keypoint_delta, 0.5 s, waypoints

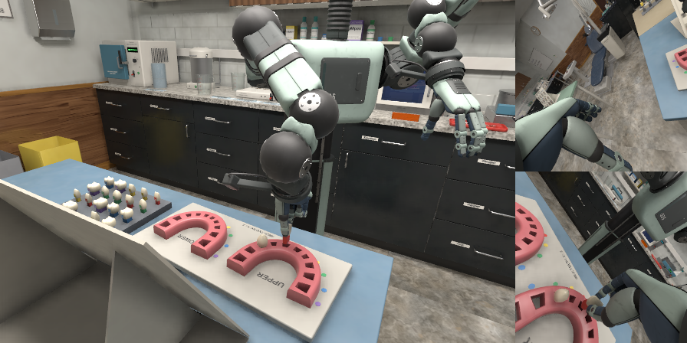R 62 317 478, -1 100 0, 35 0 94, 3, tips 13 28 104, 13 50 105, 6 37 53, -9 36 47. L 355 165 541, 0 100 0, -20 0 98, 81, tips 13 10 103, 18 -89 104, 3 -89 105, -11 -90 102. Base. Camera 395, 1 39 92, 100 -2 0

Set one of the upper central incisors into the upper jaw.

R499508498507501511504500503t501513495i502487495m500500500r500500500 L500500500 B500500500
